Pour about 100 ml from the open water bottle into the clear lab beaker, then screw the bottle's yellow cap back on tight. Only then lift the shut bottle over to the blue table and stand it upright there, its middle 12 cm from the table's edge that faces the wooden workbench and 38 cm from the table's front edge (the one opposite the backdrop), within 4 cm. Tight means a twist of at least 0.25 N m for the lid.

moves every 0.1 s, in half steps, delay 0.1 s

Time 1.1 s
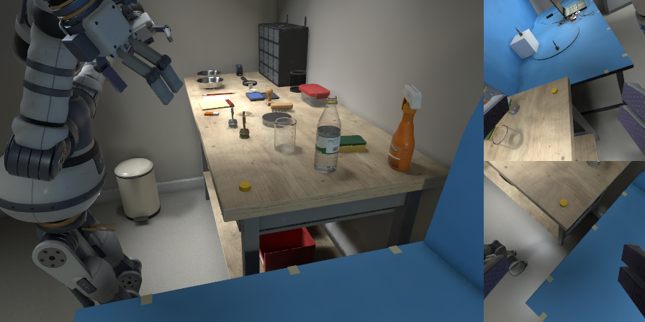C526 R459528389534586538580494441120e413499426 L434527500537544418411543482120e370536587

hold
R502502499
R511508497501498498500
R528520495499494496500
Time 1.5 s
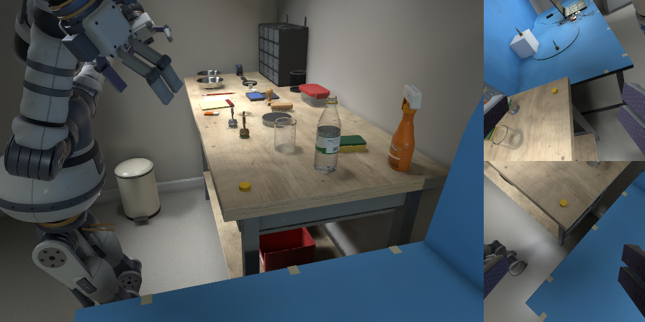C526 R459528389534586538580494441120e413499426 L434527500538544418411543482120e370536587

R549534494500490494500e512502485
R569548495500488492500e516504477
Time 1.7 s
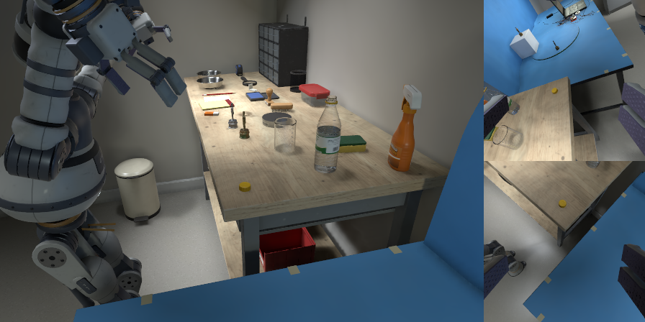C526 R461530389534586539581493442120e414499425 L434527500538544418411543482120e370536587

R587560498502486486500e522506471
R604574505503486482500e530510466
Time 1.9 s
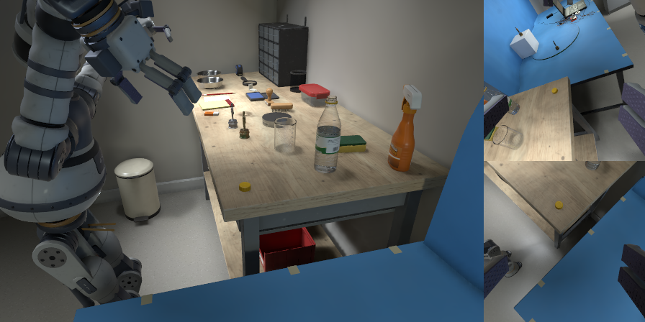C526 R468534389535585540584492446120e416500423 L434527500538544418411543482120e370536587

R616582514504486478500e531512463
R627592527507486475500e534514457
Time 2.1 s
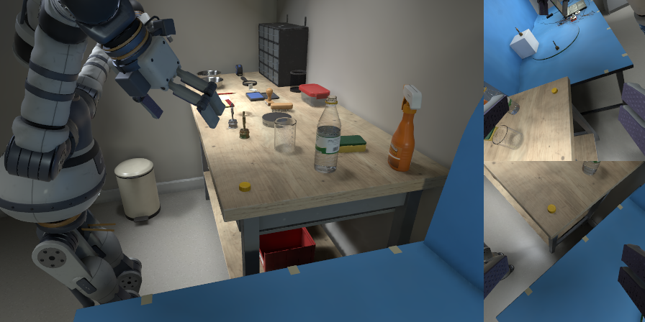C526 R475539389536583542585489449120e419501420 L434527500537544418411543482120e370536587

R631596543510490471500e535518453
R631594559514494469500e533520453
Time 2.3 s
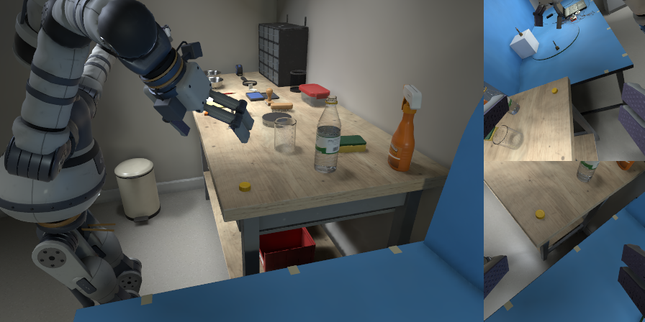C526 R490550392540579547588483455120e423503415 L434527500538544418411543482120e370536587

R625594574518500470500e534526451
R620584585521506468500e530526448
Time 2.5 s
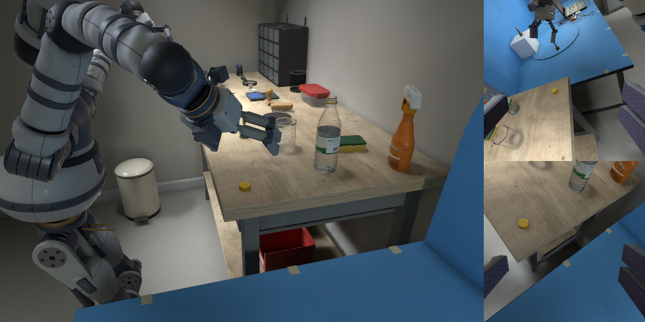C526 R503560397545572552587477457120e427505410 L434527500538544418411543482120e370536587

R608570592522514473500e528528447
R596552598523518475500e524530446
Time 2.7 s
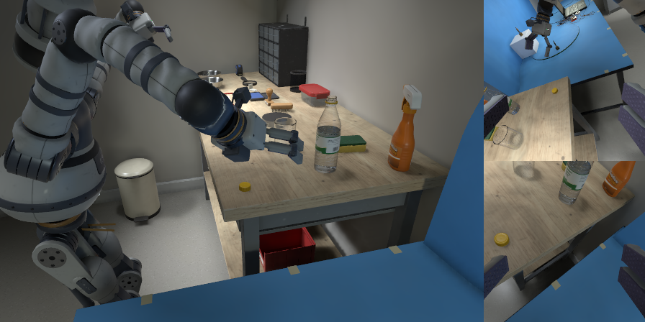C526 R515569406552564557585472454120e431508405 L434527500538544418411543482120e370536587

R584542599524522481500e523534444
R569528593524526488500e518534447
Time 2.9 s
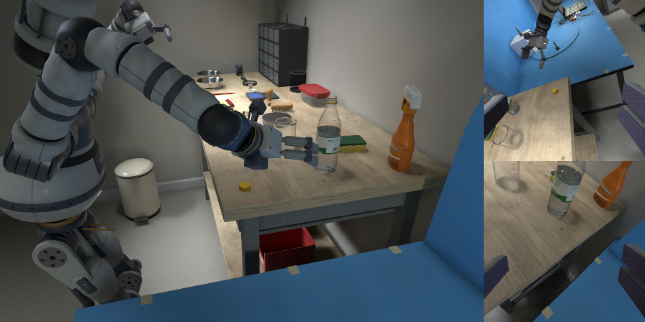C526 R525574415559555559580470448120e434511400 L434527500538544418411543482120e369536587

R552510584524528494500e512532445
R534500575523528500500e510534445
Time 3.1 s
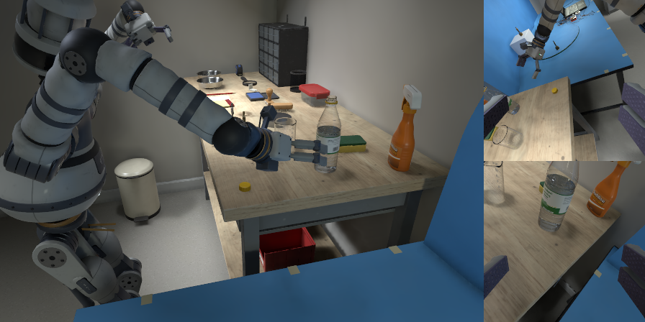C526 R532577425566547558574471439120e436515396 L434527500538544418411543482120e370536587

R523486564521526506500e506534444
R509484554520522511500e505534448
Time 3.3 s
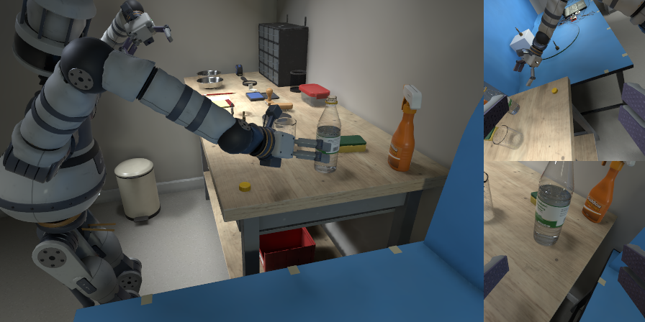C526 R536578432572543555568476431120e438518391 L434527500538544418411543482120e370536587

R501476542517518513500e503532449
R493472535515514514500e501530457
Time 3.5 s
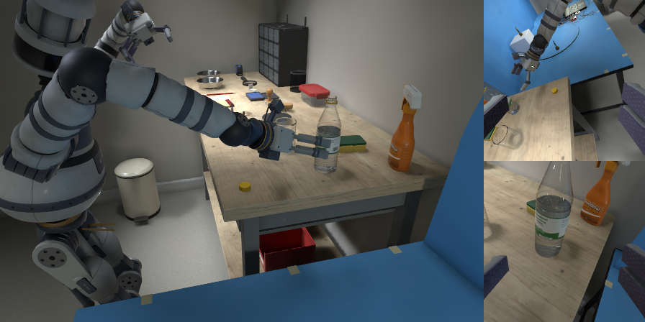C526 R537577437574542553564481425120e438521386 L434527500538544418411543482120e370536587

R489472526513510514500e499530463
R485472519512506511500e496522468
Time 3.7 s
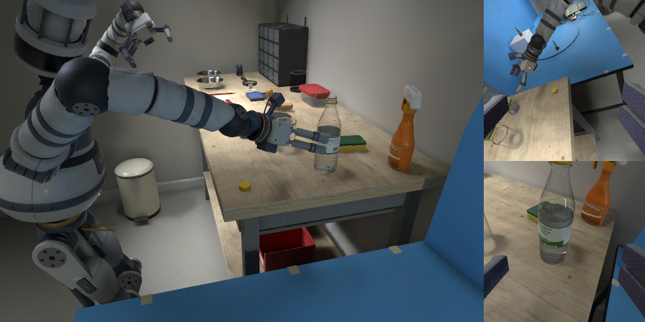C526 R536574442575544550559490420120e439524382 L434527500537544418411543482120e370536587

R484478514508504510500e498520475
R485480510506502510500
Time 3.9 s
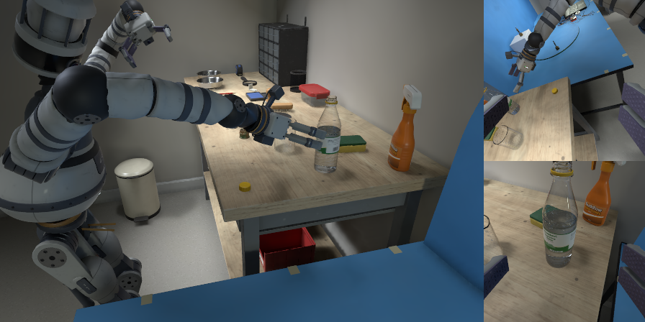C526 R535571443574545550557496418120e438526379 L434527500538544418411543482120e370536587

R488484507504500507500
R493492502
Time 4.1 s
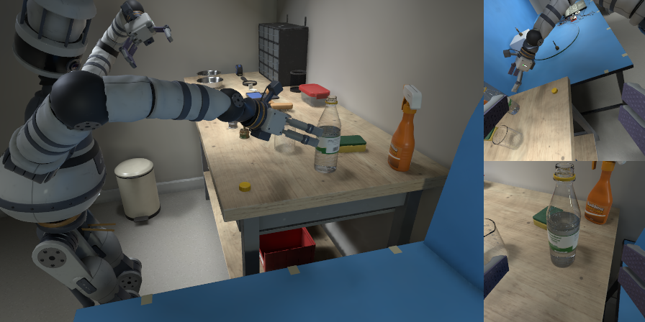C526 R534569444573546550556499417120e438528377 L434527500537544418411543482120e370536587

R498498501
hold
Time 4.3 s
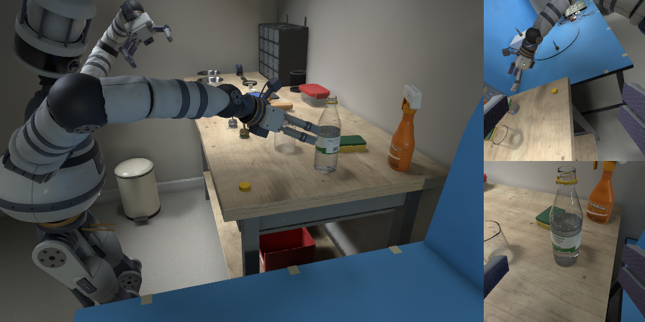C526 R533568445572547550557501418120e438528376 L434527500537544418411543482120e370536587

hold
hold
R516510508504502493493e512506509
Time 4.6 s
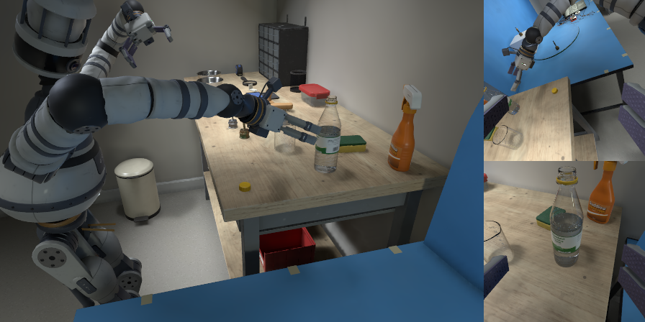C526 R533568445572547550557501418120e438529376 L434527500537544418411543482120e370536587

R530524520510504486481e530532506
R543540534513502481500e547584496 Le502502501
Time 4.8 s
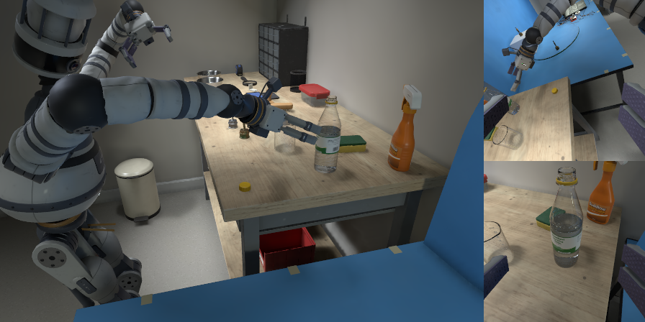C526 R534568445573546550556501417120e438529376 L434527500538544418411543482120e370536587

R552542538515502475500e557630488
R560532532515506473500e552636499
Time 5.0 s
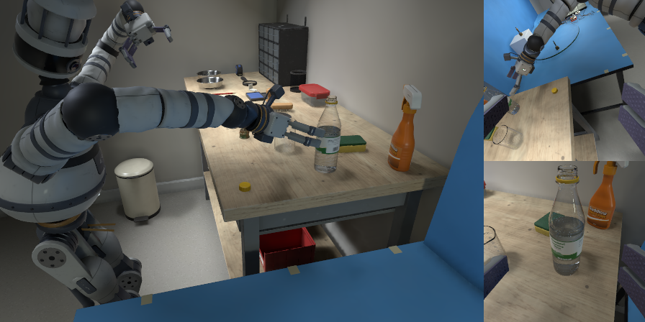C526 R537573449576540552556501417120e443535377 L434527500538544418411543482120e370536587

R562536531517506475488e547624519
R562526531513504481489e538592535
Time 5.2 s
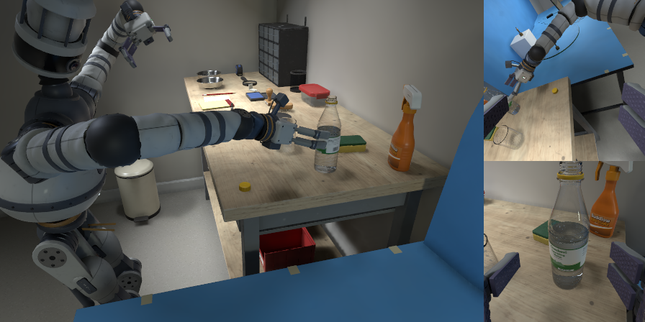C526 R543576453579531552555500416101e448548377 L434527500538544419411543482120e370536587

R559522534
R552514532503502495500
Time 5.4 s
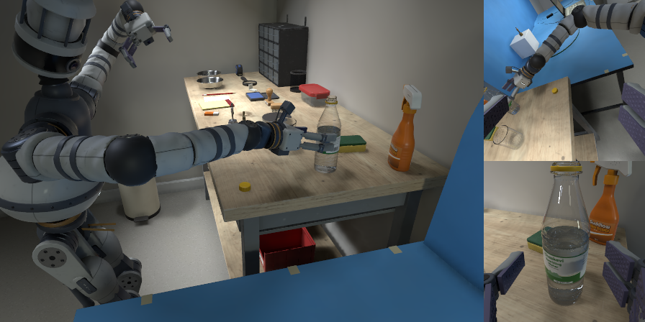C526 R549579456582524552554500416090e452556381 L434527500538544418411543482120e370536587

R546508529
R532506519502502499460
